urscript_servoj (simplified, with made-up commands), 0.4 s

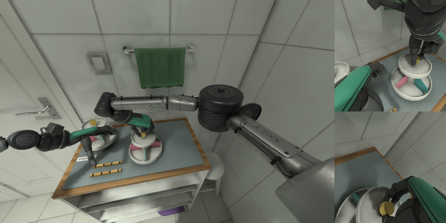R joints 92 -2 -97 71 70 -113 144, 485 26 161, 1 1 -100, 28 -96 0, 20, tips 13 27 124, 26 61 125, 6 61 125, -11 43 56, -22 42 51. L joints 102 79 -115 119 108 -29 17, 431 173 163, -18 -54 -82, -95 31 0, 96, tips 15 28 114, 21 -120 114, 4 -122 116, -13 -122 112, -28 -118 91. Torso joints 313. Base. Camera 113 -15 553, 79 -15 -60, -17 -98 1
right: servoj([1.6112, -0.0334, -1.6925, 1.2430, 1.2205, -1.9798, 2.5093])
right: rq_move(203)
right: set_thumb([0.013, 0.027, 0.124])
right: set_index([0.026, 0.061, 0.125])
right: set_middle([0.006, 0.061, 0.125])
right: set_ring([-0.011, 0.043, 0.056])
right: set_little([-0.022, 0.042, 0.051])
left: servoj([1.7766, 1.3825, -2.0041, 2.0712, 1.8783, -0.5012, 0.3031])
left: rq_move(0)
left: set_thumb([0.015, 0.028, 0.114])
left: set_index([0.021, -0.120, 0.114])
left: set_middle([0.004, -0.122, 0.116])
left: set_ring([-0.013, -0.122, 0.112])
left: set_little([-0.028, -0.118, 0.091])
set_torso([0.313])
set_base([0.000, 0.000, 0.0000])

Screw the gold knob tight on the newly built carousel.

right: servoj([1.5905, -0.0649, -1.6801, 1.1717, 1.2409, -2.0085, 2.5613])
right: rq_move(243)
right: set_thumb([0.023, 0.064, 0.108])
right: set_index([0.021, 0.043, 0.117])
right: set_middle([0.005, 0.045, 0.116])
right: set_ring([-0.011, 0.043, 0.055])
left: servoj([1.7765, 1.3818, -2.0034, 2.0694, 1.8812, -0.5016, 0.3007])
